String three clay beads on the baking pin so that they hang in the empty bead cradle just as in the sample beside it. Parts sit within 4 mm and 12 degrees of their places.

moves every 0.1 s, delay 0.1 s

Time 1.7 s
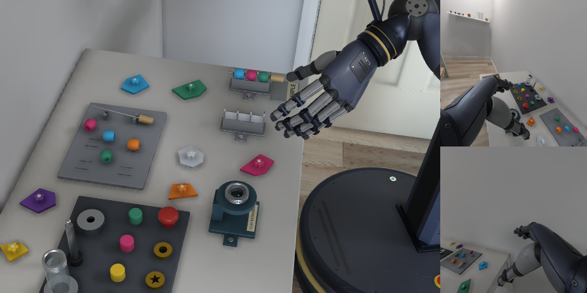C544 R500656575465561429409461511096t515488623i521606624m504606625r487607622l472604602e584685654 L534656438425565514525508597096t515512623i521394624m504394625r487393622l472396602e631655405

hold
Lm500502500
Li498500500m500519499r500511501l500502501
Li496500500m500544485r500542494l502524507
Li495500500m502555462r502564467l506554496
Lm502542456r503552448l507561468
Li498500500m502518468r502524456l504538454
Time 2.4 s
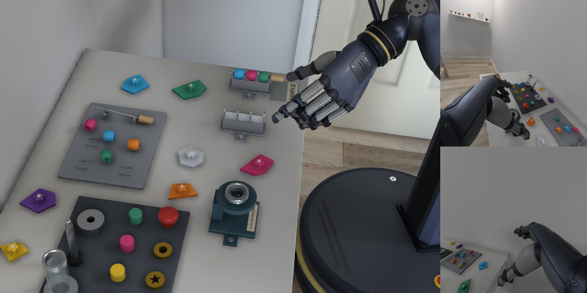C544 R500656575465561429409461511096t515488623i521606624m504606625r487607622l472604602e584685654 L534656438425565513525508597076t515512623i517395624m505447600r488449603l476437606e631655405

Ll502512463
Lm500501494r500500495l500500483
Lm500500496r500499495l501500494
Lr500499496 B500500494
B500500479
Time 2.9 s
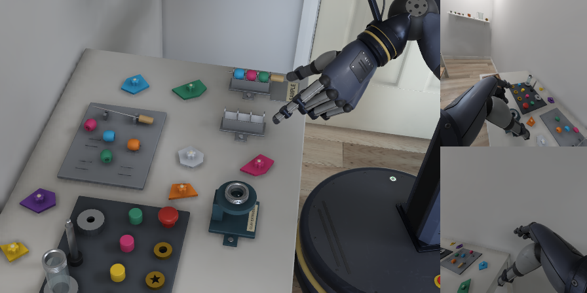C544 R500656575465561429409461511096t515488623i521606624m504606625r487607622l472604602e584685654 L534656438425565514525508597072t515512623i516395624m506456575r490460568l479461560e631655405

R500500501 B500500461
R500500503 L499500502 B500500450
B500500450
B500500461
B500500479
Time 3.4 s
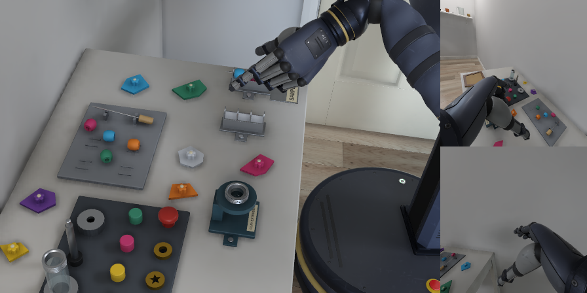C544 R507656598454561436412461525096t515488623i521606624m504606625r487607622l472604602e600685662 L518656457428565525540509591072t515512623i516395624m506456575r490460567l479461559e612656408

R500500497
R500500497 L501500498
hold
hold
hold
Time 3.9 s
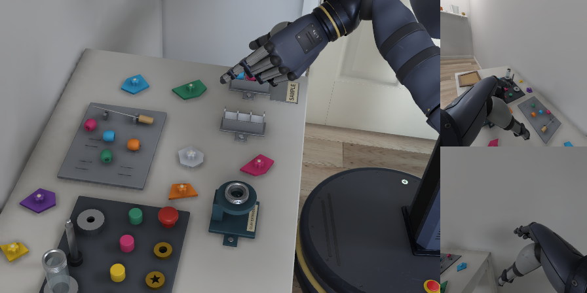C544 R508656600453561437412461527096t515488623i521606624m504606625r487607622l472604602e605685663 L517656459429565527541508591072t515512623i516395624m506456575r490460567l479461559e607655409

hold
hold
R500501500 L500501500
R500505500e500505500 L500505500e500505500
R500513500e499513500 L500513500e500513500
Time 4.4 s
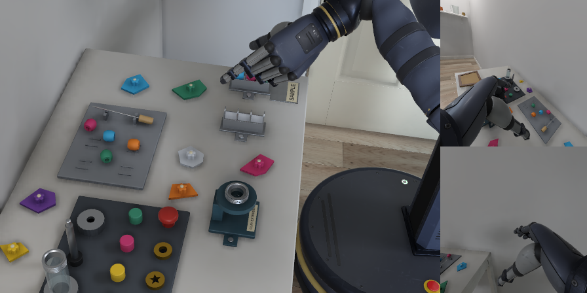C544 R508656600453561437412461527096t515488623i521606624m504606625r487607622l472604602e605685663 L517657459429565526541508591072t515512623i516395624m506456575r490460567l479461559e607656409

R500521500e500520500 L500520500e501520500
R500525500e503523500 L500525500e502522500
R500524500e503522499 L500525500e502521500
R500520500e501520500 L500520500e501519500
R500519500e500519500 L500518500e500518500
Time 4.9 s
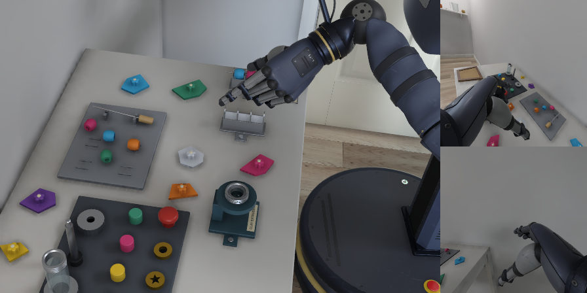C544 R508669600453561437412461527096t515488623i521606624m504606625r487607622l472604602e606695663 L517669459429565526541508591072t515512623i516395624m506456575r490460567l479461559e608665409

R500519500e500519500 L500519500e500519500
R500516500e498518501 L500517500e499519500
R500509500e495514501 L500509500e497516500
hold
hold
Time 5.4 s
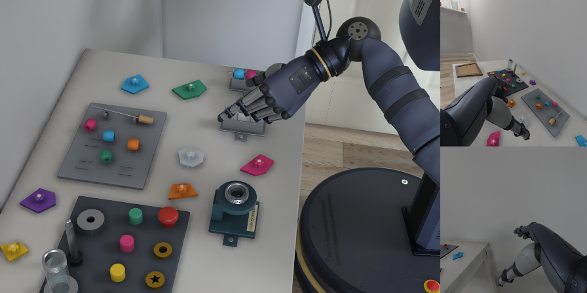C544 R508676600453561437412461527096t515488623i521606624m504606625r487607622l472604602e605705663 L517676459429565527542508591072t515512623i516395624m506456575r490460567l479461559e607675409

R501500500 L501500500
hold
hold
L490503495498500498500t500492501i500508501
L478505489496501495500t500488501i500511501
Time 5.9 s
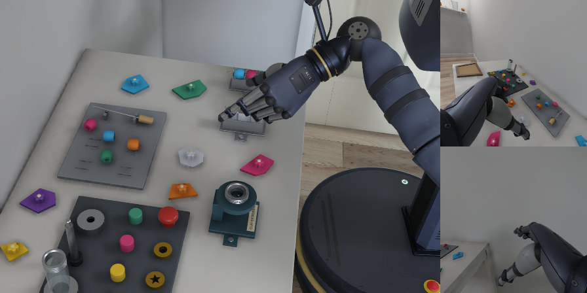C544 R508676600453561437412461527096t515488623i521606624m504606625r487607622l472604602e604705663 L516676459429565526541509591071t515512623i516395624m506456575r490460567l479461559e607676409

L466508485494502492500t500488501i500512501
L458511483492503489500t500488500i500513500
L455513486491505487500t500487500i500514500
L456514490490507487500t500487500i500513500
L459513495490508487500t500496500i500503500
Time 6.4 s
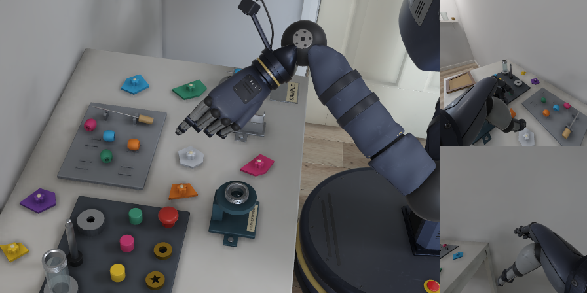C544 R508676600453561437412461527096t515488623i521606624m504606625r487607622l472604602e604705663 L496683451445581520549513586040t515492624i516417625m506456575r490460567l479461559e593682415

L463512499490509487500t500488499i500512499m500500498r500500498l500499499
L466510503490510488500t500497500i500503500m500500499r500500499l500499500
L468509505490510488500t500497500
L471507507489511488500m500500501l500500501
L474505509489511489500e473486518
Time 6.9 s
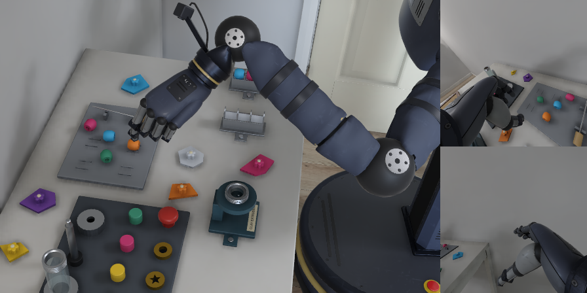C544 R508676600453561437412461527096t515488623i521606624m504606625r487607622l472604602e604705663 L477689452469595510567514572029t515484624i516424625m506456574r490460566l479460559e575682427

L476503510490511489500e475486519
L478501511490511490500
L480500512490511490500
L481498511489511490500
L483496511489511490500
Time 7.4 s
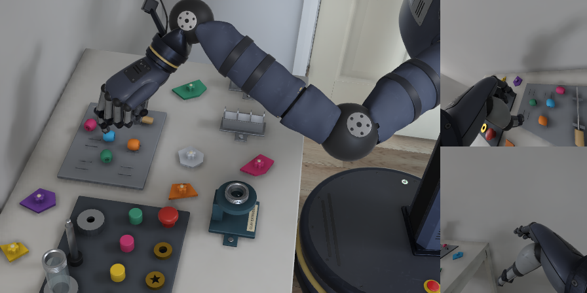C544 R508676600453561437412461527096t515488623i521606624m504606625r487607622l472604602e605705663 L466691457490599495584511553029t515484624i516423625m506456574r490460566l478460560e561675439

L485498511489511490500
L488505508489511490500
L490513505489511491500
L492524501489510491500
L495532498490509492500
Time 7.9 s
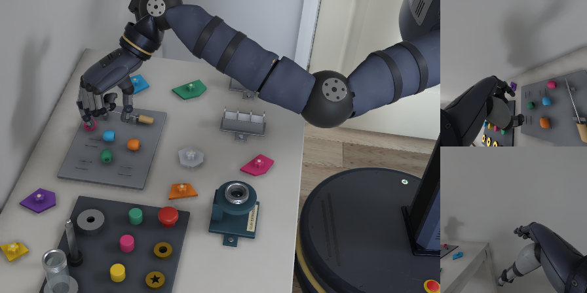C544 R508676600453561437412461527096t515488623i521606624m504606625r487607622l472604602e605705663 L459694461506596474595503533029t515484624i516423625m506456574r490460566l478460560e552668451

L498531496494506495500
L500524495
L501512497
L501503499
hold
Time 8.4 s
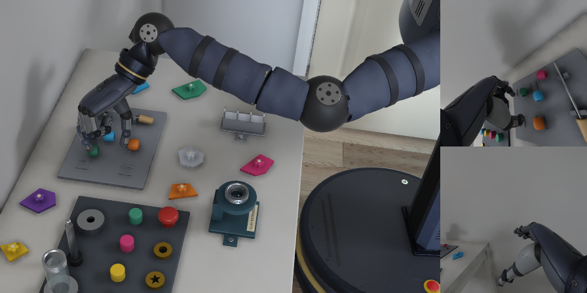C544 R508676600453561437412461527096t515488623i521606624m504606625r487607622l472604602e605705663 L458706459509593466597500526029t515484624i516423625m506456574r490460566l478460560e552672454

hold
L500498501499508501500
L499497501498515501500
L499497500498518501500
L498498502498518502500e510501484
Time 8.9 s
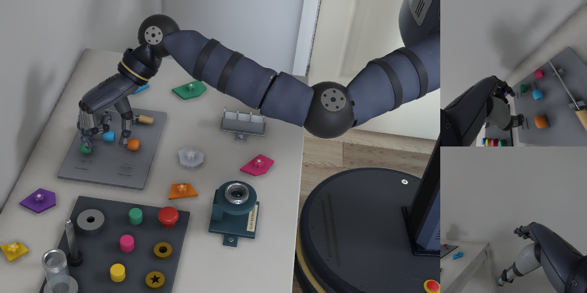C544 R508676600453561437412461527096t515488623i521606624m504606625r487607622l472604602e605705663 L458705459503593463599501511029t515484624i516423625m506456574r490460566l478460560e553673451

L498500502498518502500
L498500501498518501500
L499500501499518501500
L499499501499517502500
L499499501498517502500
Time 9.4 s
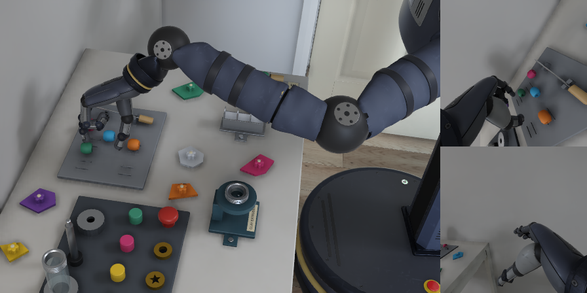C544 R508676600453561437412461527096t515488623i521606624m504606625r487607622l472604602e604705663 L456705460487591461597504476029t515484624i516423625m506456574r490460566l478460560e558674443

L499500501498518501500
L498501501498518501500
L498501501499518502500
L499500500499518502500
L499500500498518501500
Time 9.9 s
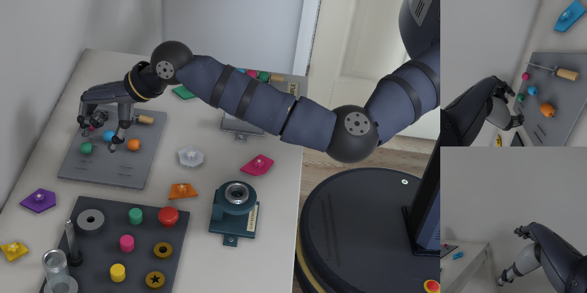C544 R508676600453561437412461527096t515488623i521606624m504606625r487607622l472604602e604705663 L455705461471589465583505444029t515484624i516423625m506456574r490460566l478460560e561675439

L499500501498518501500
L498500501498518501500
L498501500498517501500
L498501501498518501500
L499501500498518501500
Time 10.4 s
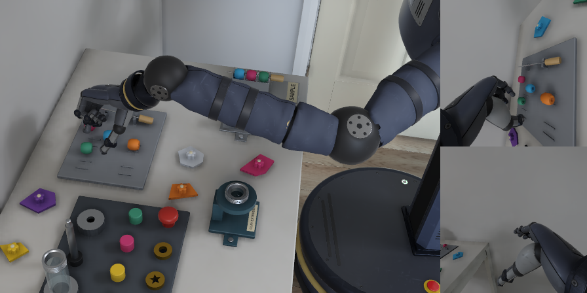C544 R508676600453561437412461527096t515488623i521606624m504606625r487607622l472604602e604705663 L453705462459587474560504420029t515484624i516423625m506456574r490460566l478460560e562676438

L498501500498518502500
L498500500498518502500
L498501500498518501500
L497501500498518501500
L497501501498518502500
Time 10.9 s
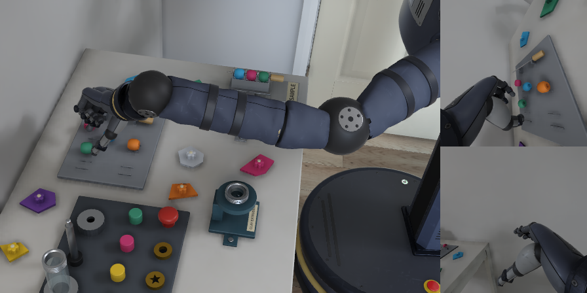C544 R508676600453561437412461527096t515488623i521606624m504606625r487607622l472604602e604705663 L452705462450585487529503404029t515484624i516423625m506456574r490460566l478460560e558675443

L497502500497518502500
L498502500498517501500
L499501501499510501500
hold
hold
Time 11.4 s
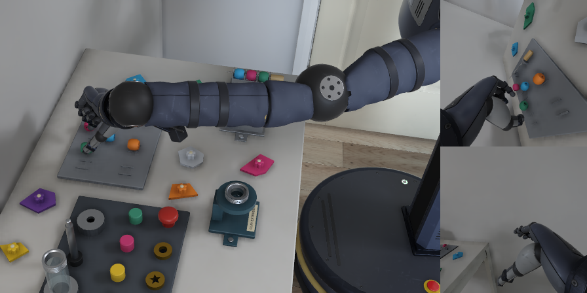C544 R508676600453561437412461527096t515488623i521606624m504606625r487607622l472604602e604705663 L450706464445584499502500400029t515484624i516423625m506456574r490460566l478460560e551667454

hold
hold
hold
L498506500500500503500t500495500i500504500
L497512499499500506500
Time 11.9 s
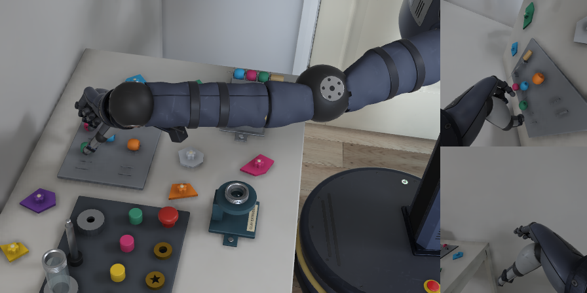C544 R508676600453561437412461527096t515488623i521606624m504606625r487607622l472604602e604705663 L450706463445583499503500400029t515484624i516423625m506456574r490460566l478460560e551667454

L497514499499500506500t500495500i500504500
L498512500500501506500t500496500i500504500
L499508501t500496500i499504500
L500504500500500501500t499496500i499504500
Lt500496500i500504500
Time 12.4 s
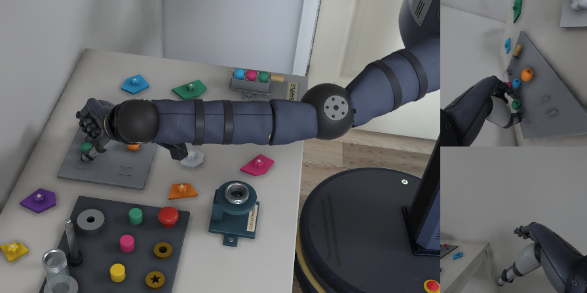C544 R508676600453561437412461527096t515488623i521606624m504606625r487607622l472604602e604705663 L449712463437578499502500400019t515477624i515430625m506456574r490460566l478460560e553674451

L500501500t500496500i500505500
Lt500501500i500505500
L501498501t500501500i500505500
L503489501i500505500
L508481502i500505500e510499483
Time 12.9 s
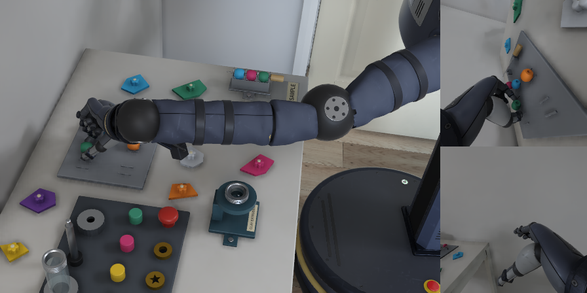C544 R508676600453561437412461527096t515488623i521606624m504606625r487607622l472604602e604705663 L449712463437578498502500400014t515476625i515436626m506456574r490460566l478460560e554675451

L520478505i500505500e520505470
L531480508500502500500i500506500e529510465
L540484510500503500500i501506500e533510464
L547487513501503500500i501506500e537509464
L550491515501503500500i501506500e538506467
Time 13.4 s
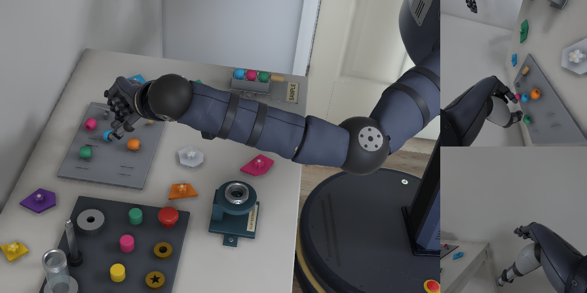C544 R508676600453561437412461527096t515488623i521606624m504606625r487607622l472604602e604705663 L465701467437578500500499400010t515476625i516444626m506456574r490460566l478460560e565678435

L551493514500504500500t501493499i501505498
L551495514500504499500t500497500i500501500
L551496514501504499500t500494500i500501500
L551497514501504500500t500495500
L550498514501504500500t500494500
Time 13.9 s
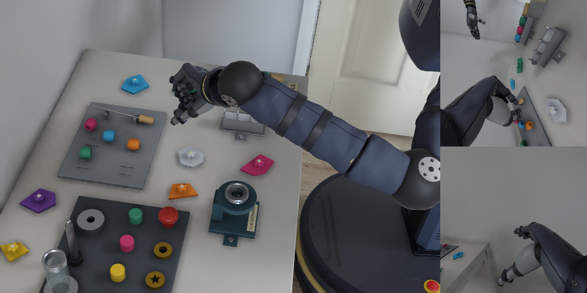C544 R508676600453561437412461527096t515488623i521606624m504606625r487607622l472604602e604705663 L493698474437578504493499400003t515471624i517448626m506456574r490460566l478460560e586679418

L550500514501504499500t500494500
L550501514500503500500t500495500e536480484
L548503513500503500500t500495500
L546504512501503500500t500495500
L536506510t500495500
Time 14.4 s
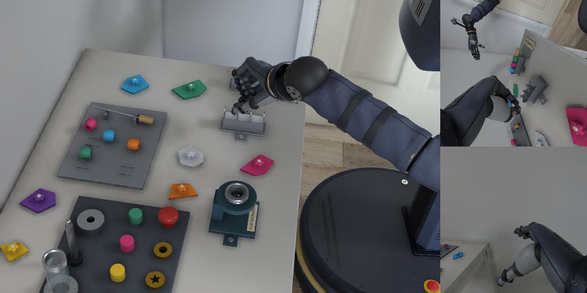C544 R508676600453561437412461527096t515488623i521606624m504606625r487607622l472604602e604705663 L521699481437578508487499401000t515463625i517449625m506456574r490460566l478460560e606670408

L524507507500501499500t500494500
L513506504500501499500t500494498i501506498m500500499l501500499
Li501506498m500500497r500500498l501500498
Li501505498r500500497l500500497
Li501505498m500500497r500500497
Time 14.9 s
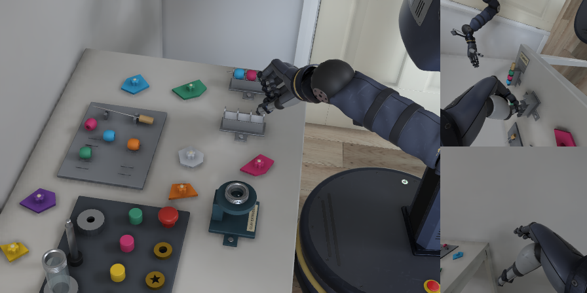C544 R508676600453561437412461527096t515488623i521606624m504606625r487607622l472604602e605705663 L531702484438578509486500401000t515460625i517449625m506456572r490460565l479460558e615663405

Lm500500497l500500498
L494497498t500499500i500501500m500500498
L486492495t500511501i499487502m500501502r500500501l501500501
L474491492500499500500t500520501i498476501m500501504r500500502l501501502
L463493488500498501500t500522499i498477500m500500504l500501503
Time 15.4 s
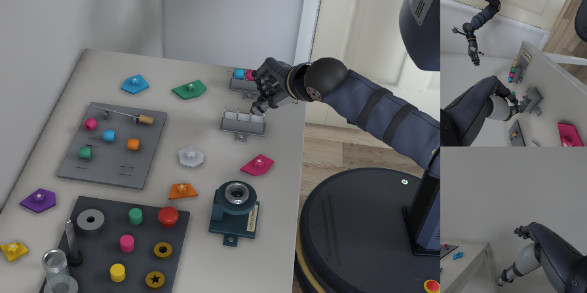C544 R508676600453561437412461527096t515488623i521606624m504606625r487607622l472604602e604705663 L526699482438578509486500401000t515465625i516444627m506457571r490460563l479460557e613665406

L456496486500497501500t500515499i499482498r500500502l500500502
L453498485500497501500i500493498r500500502
L453499484500496501500i500498499e468514513
L453500484499496501500
L453500485499496501500
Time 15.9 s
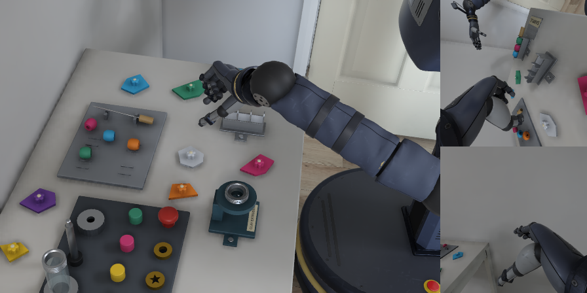C544 R508676600453561437412461527096t515488623i521606624m504606625r487607622l472604602e604705663 L501698475437577505492500400029t515484624i515423626m506456574r490460566l479461559e596676412

L453501485500496501500
L452502484500496501500
L452503484500497501500
L453504485499497502500
L453505485499496502500
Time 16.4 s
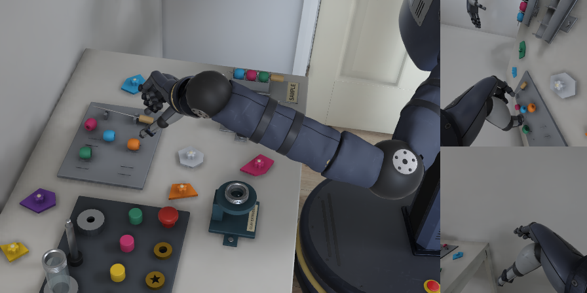C544 R508676600453561437412461527096t515488623i521606624m504606625r487607622l472604602e604705663 L474699467436577502497501400029t515484624i515423626m506456574r490460566l479461559e577680424

L455506485500496501500
L458508486500497501500
L468510489499498501500
L480511492
L490508495
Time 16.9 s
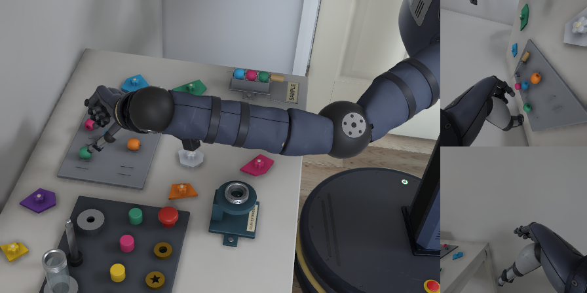C544 R508676600453561437412461527096t515488623i521606624m504606625r487607622l472604602e604705663 L453704461435576499502500400029t515484624i515423626m506456574r490460566l479461559e559676442

hold
hold
hold
L497507499t500498500i500502500
L495514499t500494500i500505500
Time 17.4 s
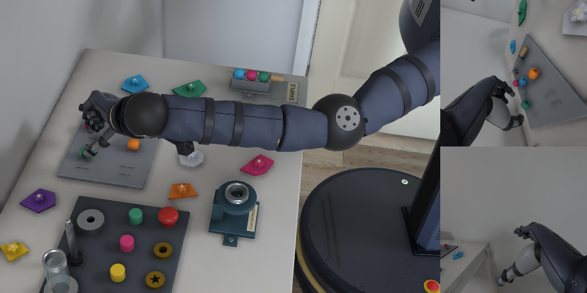C544 R508676600453561437412461527096t515488623i521606624m504606625r487607622l472604602e604705663 L451705460435576498502500400029t515484624i515423626m506456574r490460566l479461559e557675445

L495515500i500505500
L497513500i500505500
L499509500500500501500t500496500i500505500
L500505500i500505500
L500502500t500496500i500505500
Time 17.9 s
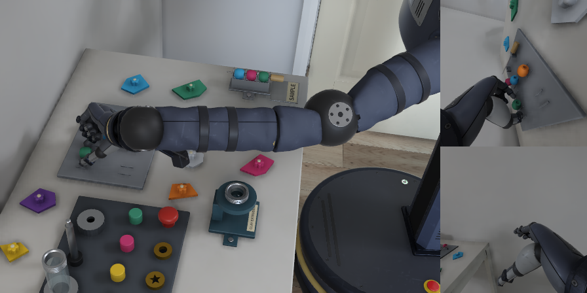C544 R508676600453561437412461527096t515488623i521606624m504606625r487607622l472604602e604705663 L449712460434575498502500400019t515477624i515430626m506456574r490460566l479461559e555676449

Lt500496500i500506500
Lt500496500i500506500
Lt500496500i500506500
Lt500496500i500506500
Lt500496500i500506500
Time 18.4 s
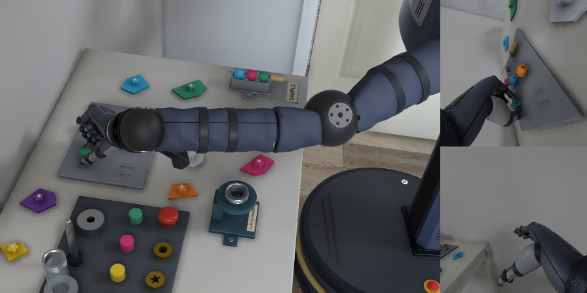C544 R508676600453561437412461527096t515488623i521606624m504606625r487607622l472604602e604705663 L449713460434575498502500400010t515472624i515438626m506456574r490460566l479461559e555676449

L500498500t501495499i501507498r500500499
L503489501t501488496i502513495m500500497r500500497l500500498
L508480503t502482494i503517493l501500497e510498483
L520478506m500500497r500500497
L531480510500501500500t501481495i503517494m500500497r500500497l501499497
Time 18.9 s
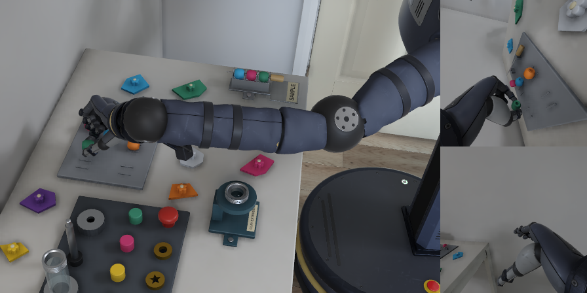C544 R508676600453561437412461527096t515488623i521606624m504606625r487607622l472604602e604705663 L452707461434575498502500400008t515471624i516440625m506456571r490460563l479461557e557676445

L540484513500503500500m500500497r500500497
L546487516501503500500m500500497r500500497l500500498
L549491517501503500500m500500497r500500497l500500498
L550494517501504500500
L550496517500504499500m500500497r500499498l500499498e536497475
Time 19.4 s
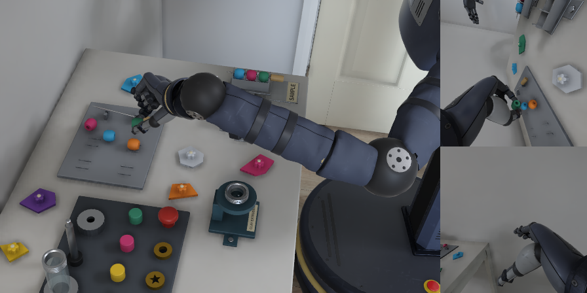C544 R508676600453561437412461527096t515488623i521606624m504606625r487607622l472604602e605705663 L476699468434575501498500400007t515470624i516440626m506456567r490460559l479460554e575681426

L550497517500504499500e535492477
L550498517501504499500m500500497r500499498l500499498
L549499517501504500500
L549500517500503500500
L550501517500503500500t503482494m500499499r499498499l500499500
